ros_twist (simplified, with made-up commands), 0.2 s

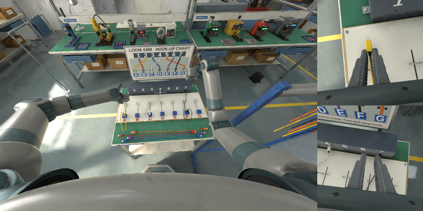R 753 -225 1066, 56 12 -82, 11 -99 -7, 19. L 706 292 857, 49 3 -87, 6 -100 1, 11. Base. Head 0 54. Camera 129 1 1595, 58 0 -82, 0 -100 0

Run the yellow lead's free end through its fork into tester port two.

right_twist: {linear: {x: 0.143, y: -0.103, z: 0.113}, angular: {x: -0.19, y: 0.29, z: -0.09}}
right_gripper: {position: 0.019}
left_twist: {linear: {x: 0.035, y: 0.000, z: -0.060}, angular: {x: 0.00, y: 0.00, z: 0.00}}
left_gripper: {position: 0.000}
cmd_vel: {linear: {x: 0.000, y: 0.000}, angular: {z: 0.00}}
head: {pan: 0.00, tilt: 0.00}
